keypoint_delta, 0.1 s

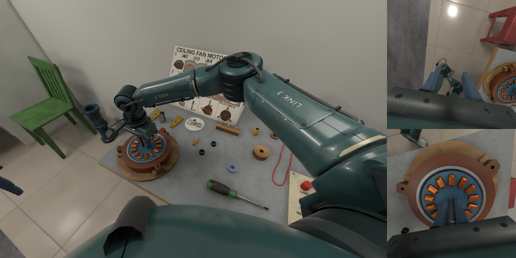R -182 444 348, 0 100 0, -89 0 45, 14. L -406 324 102, 0 100 0, 45 -1 89, 46. Base. Head -18 46. Camera 505, 0 72 70, 100 0 0

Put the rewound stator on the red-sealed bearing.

R501497499513500493487500507 L501500499499500501499500501 B500500500
